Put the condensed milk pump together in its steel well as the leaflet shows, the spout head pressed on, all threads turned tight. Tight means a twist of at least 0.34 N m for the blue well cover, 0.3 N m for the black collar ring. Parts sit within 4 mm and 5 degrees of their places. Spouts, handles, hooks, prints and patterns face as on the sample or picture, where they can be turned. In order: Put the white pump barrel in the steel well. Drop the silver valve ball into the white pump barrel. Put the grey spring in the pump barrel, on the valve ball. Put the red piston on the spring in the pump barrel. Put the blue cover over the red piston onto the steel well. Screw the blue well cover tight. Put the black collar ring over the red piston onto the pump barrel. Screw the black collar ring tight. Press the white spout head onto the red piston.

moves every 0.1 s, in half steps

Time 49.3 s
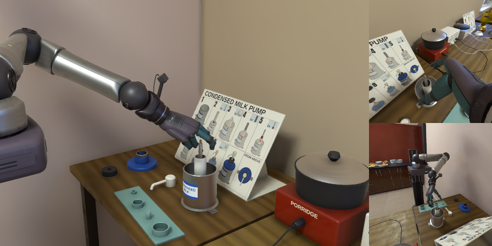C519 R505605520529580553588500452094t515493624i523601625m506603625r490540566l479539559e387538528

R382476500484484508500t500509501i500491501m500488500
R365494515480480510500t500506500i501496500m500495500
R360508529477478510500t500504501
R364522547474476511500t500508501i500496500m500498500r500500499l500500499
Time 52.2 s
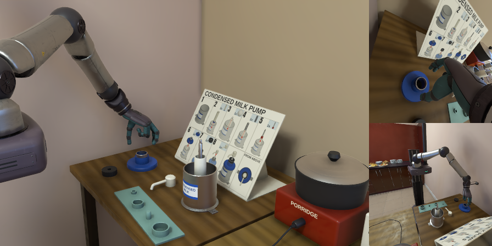C519 R459636593500600500600500507076t515501625i524592626m506593625r490540566l478539560e418523524

R497570498
R497574498
R498566499
R500554497
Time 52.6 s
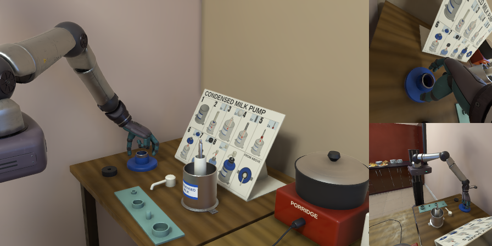C519 R459646593500600500600500507076t515501625i524592626m506593625r490540566l478539560e419533526

R500534497
hold
hold
Rt500504500i500495500m500494500
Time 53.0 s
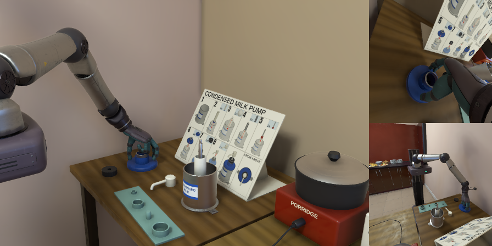C519 R459651593500600500600500507076t515501625i524592626m506592625r490540566l478539560e419537527

Rt500510500i500489500m500488500
Ri500489500m500488500
Rt500510500i500489500m500488500
Rt500509500i500488500m500488500
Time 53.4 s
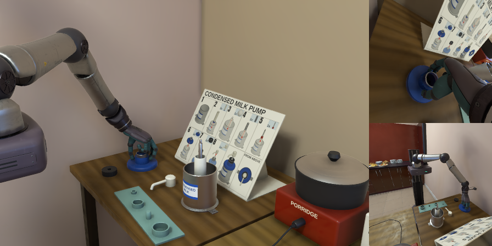C519 R459651593500600500600500507051t515512625i524578626m506578625r490540566l478539560e419537527

Rt500509500i500493500m500493500
Rt500502499i500498499m500499499
Rt501515498i499495499m500495498r500500497l501500498
Rt502525495i498489497m500490496
Rt502528494i498486497m500487496r500500497l501500497
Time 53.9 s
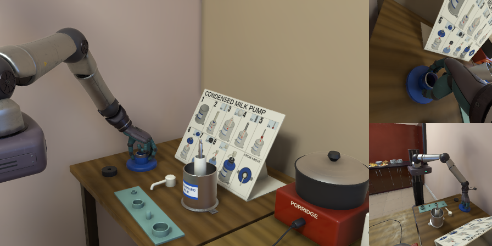C519 R459651593500600500600500507047t515514624i524576625m506576625r490540564l479539558e419537527

Rt502530494i498483497m500484496r500500497l501500497
Rr500500497
Rr500500497l500500498
Rt502530493r500500497l500500498
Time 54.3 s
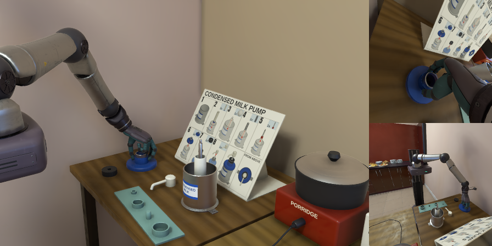C519 R459651593500600500600500507046t516514625i524575626m506574625r490540561l479539555e419537527

hold
Rr500501497l500501498
hold
R501484496
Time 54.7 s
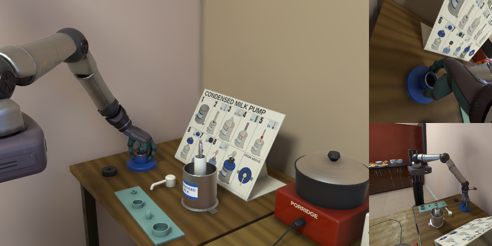C519 R459651593500600500600500507046t516514624i524575626m506575625r491541558l479540553e419537527

R502462494t501530493r499501498l500501498e497468498
R511432483502498501500e502432491
R524404465500496500500e506400482
R540388445500496500500r500502499l500501499e517378468
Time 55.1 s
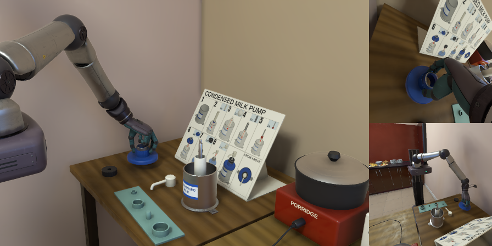C519 R461641590500600500600500508046t515514624i524575626m506575625r490541556l478541551e419528525

R551384426500496500500e522372459
R560390415500496500500e524376448
R566396407500494500500e526384442
R568400404499494502500e526392437
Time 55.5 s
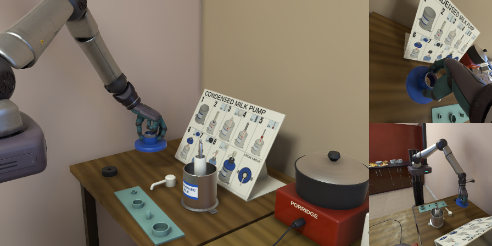C519 R471623578500600500599500511046t515514624i524575626m506575625r490543556l478542551e422507518

R571404401499494502500e527400432
R572408399500494500500
R573412397500494500500
R576416394
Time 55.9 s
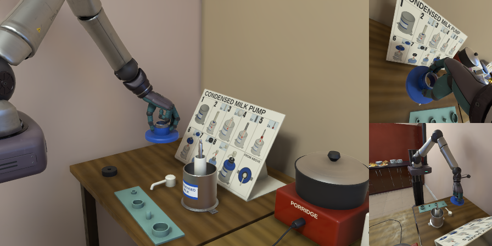C519 R483609562500600500599500514046t515514624i524575626m506575625r490543556l478542551e426492507

R577420393500496500500
R578424391500494500500e527434418
R579428389e527442418
R582434386500494500500e527450418
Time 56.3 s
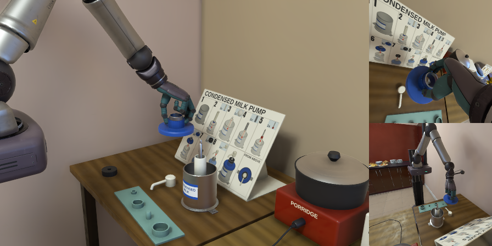C519 R495597545500600500599500517046t515514624i524575626m506575625r490543556l478542551e431480493

R583442385
R579458389500494500500
R573478397
R557506418
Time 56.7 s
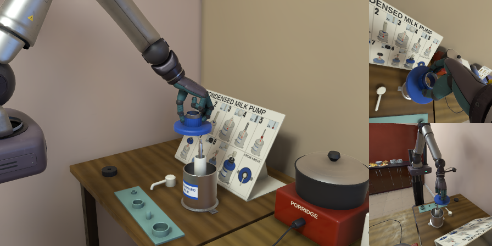C519 R508591528500600500598500519046t515514624i524575626m506575625r490543556l478542551e436475481

R537538445
R519564469e510536550
R508580486e497550580
R502578494
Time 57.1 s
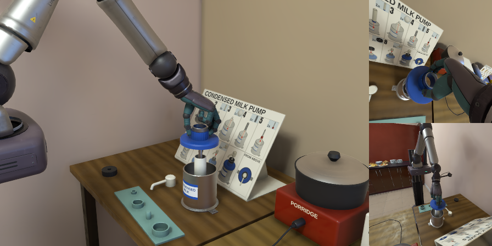C519 R512601523500600500598500520046t515514624i524575626m506575625r490543556l478542551e439479485

R500566497
R498546496
hold
hold
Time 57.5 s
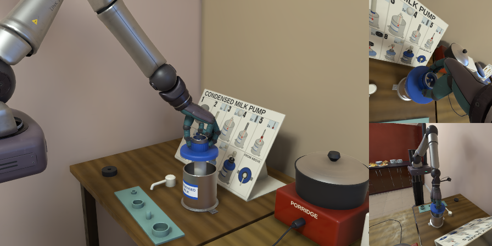C519 R512609523500600500598500520046t515514624i524575626m506575625r490543556l478542551e436486496

hold
R500500497
hold
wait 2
R501504496
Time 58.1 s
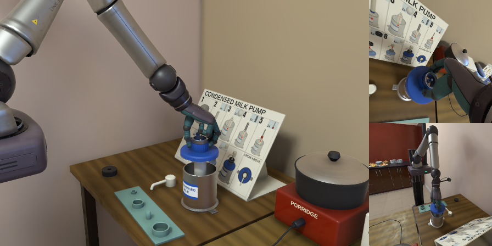C519 R512609523500600500598500519046t515514624i524575626m506575625r490543556l478542551e435486497

R501512496
R501520496
R501522496
R499524494
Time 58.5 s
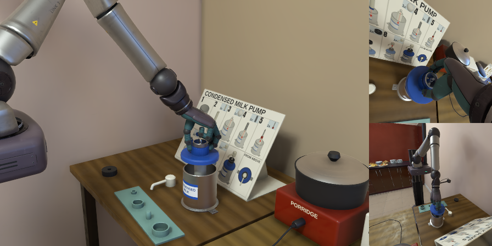C519 R512612523500600500598500520046t515514624i524575626m506575625r490543556l478542551e434490501

R498522496
R498524496
R500522497
R500522497
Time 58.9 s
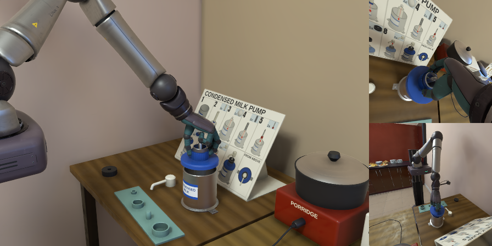C519 R512616523500600500598500519046t515514624i524575626m506575625r490543556l478542551e431495507

R500522497
R500522497
R500522497
R500520497
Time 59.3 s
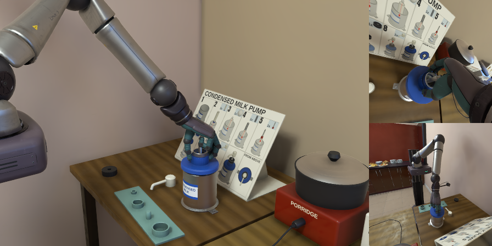C519 R512620523500600500598500520046t515514624i524575626m506575625r490543556l478542551e429500511

R498520496
R500514497
hold
hold
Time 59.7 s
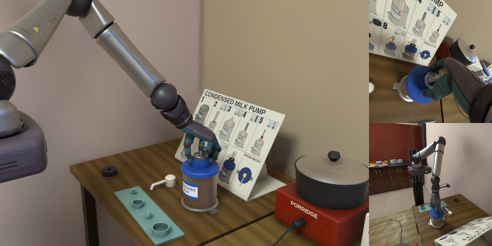C519 R512622523500600500598500519046t515514624i524575626m506575625r490543556l478542551e428504514

hold
R496502495499524502500t502528494
R498500496500550500500t502526495i498485497m500486496
R500496497500570500500t503525495i498486497
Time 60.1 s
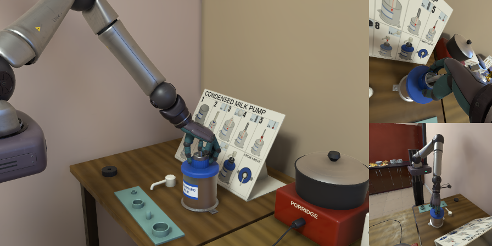C519 R512622523500600500600500505046t515514624i524575626m506575625r490543556l478542551e432500510

R500496497501590498500t503524496m499487496
R498496499500612500500t503524496i499487497
R497496498499628502500t503524496i499488498m500488496e550536490
R496498499500636503500i499489498
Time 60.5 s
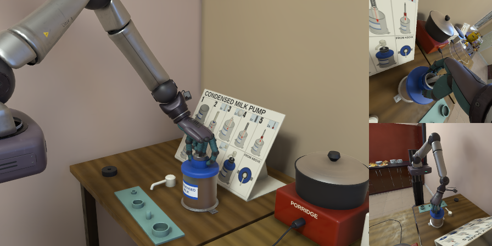C519 R513622522501600500586499448046t514513625i524574625m506574625r490543556l478542551e442499503

R494498501500640503500t504524496e569572492
R494498501502640501500e596584470
R494498501502640501500e614598449
R496496502500640500500e617614436
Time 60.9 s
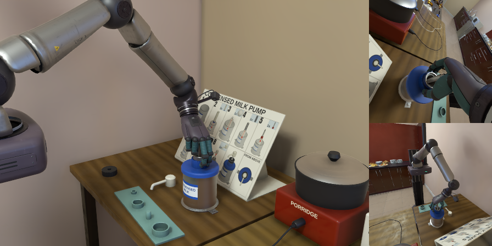C519 R512622522501600500527500404046t514514624i525575626m506576625r490543556l478542551e455511500

R497496500500642500500e602622439
R500496500502642501500e586626443
R501496498502642501500t504521496i498486497e568620444
R501496498502640501500t503518497i498487497m500487496e560614440
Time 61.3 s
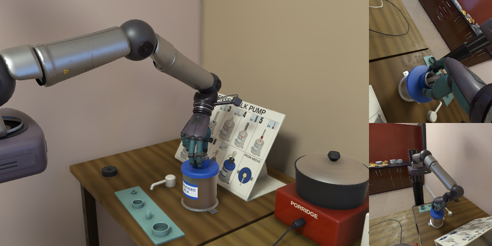C519 R511622523501600500452500412046t516515624i525577626m506576625r490543556l478542551e469529491

R502496497502614501500t501508499i499494499m500494499
R502496497502574501500t499499500i500500501m500501500
R502496497500534500500t498497500i500502500m500503500e512526481
R501496498500506500500t499495500i500504500m500504500
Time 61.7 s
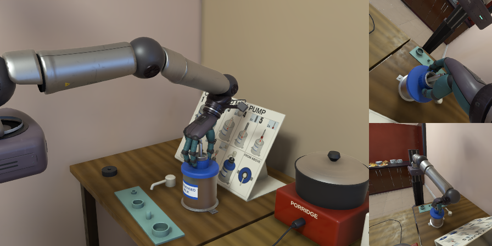C519 R512622523500600500422500438051t515513624i525579626m506580626r490543556l478542551e475539484

R500498497500468500500t500489500i499512499m500511500r500499502l500499501
R498498496500424500500t500492500i499512499m500511499r500498506l501498505
R497498498500390500500i499507500m500507500r500499505l500498504
R498496499500370500500i499500500m500501500r500499503l501498504
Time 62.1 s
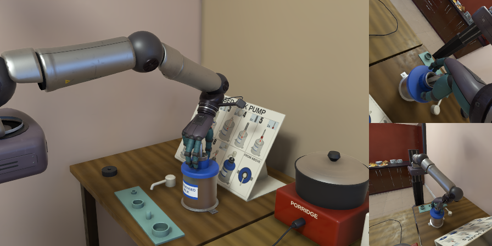C519 R512622523500600500452500412070t515505625i524591625m506590625r490541561l478540555e474535485

R498496499500364500500r500498504l500499504
R500498497500362500500t500501500l501499504
R498498499500362500500t500501500e481404485
R498498499500362500500r500500502
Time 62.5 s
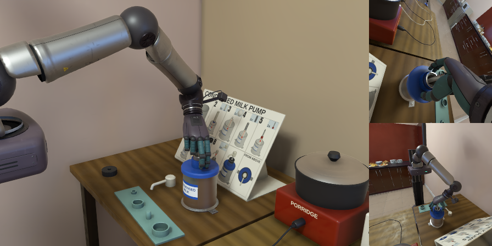C519 R512622523500600500526500403069t515505624i524589625m506589626r490539564l479539559e471521484

R497496498500362500500l500500501
R497498498500362500500
R495498496500362500500r500501501
R496498499500362500500t500502500i500498500m500498500
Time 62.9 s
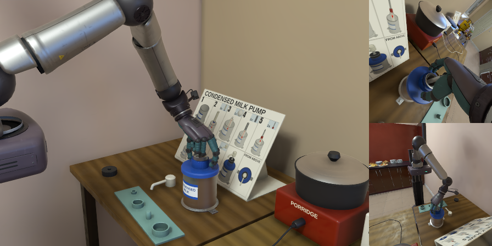C519 R513622523500600500585500448068t515505624i524588625m506589626r490540566l479539559e469507478

R496498499500362500500t500503500
R496498499500364500500t500501500i500499500m500499500
R492498497500388500500t500512500i500488500m500488500
R492498497502424501500
